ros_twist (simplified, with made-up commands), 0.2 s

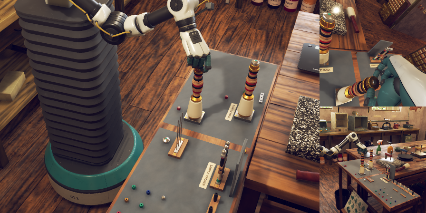R 597 -265 1090, 1 1 -100, 71 -70 0, 14, tips 17 27 107, 18 66 108, 7 45 63, -10 42 56, -22 41 51. Base. Camera 778 -1330 1895, -21 71 -67, 96 29 1

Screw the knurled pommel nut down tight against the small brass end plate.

twist: {linear: {x: -0.002, y: 0.002, z: -0.001}, angular: {x: 0.03, y: 0.00, z: -2.07}}
gripper: {position: 0.000}
thumb: {thumb_x: -0.002, thumb_y: -0.020, thumb_z: 0.010}
index: {index_x: -0.004, index_y: 0.025, index_z: 0.011}
middle: {middle_x: 0.000, middle_y: 0.000, middle_z: 0.000}
ring: {ring_x: 0.000, ring_y: 0.000, ring_z: 0.000}
little: {little_x: 0.000, little_y: 0.000, little_z: 0.000}
cmd_vel: {linear: {x: 0.000, y: 0.000}, angular: {z: 0.00}}
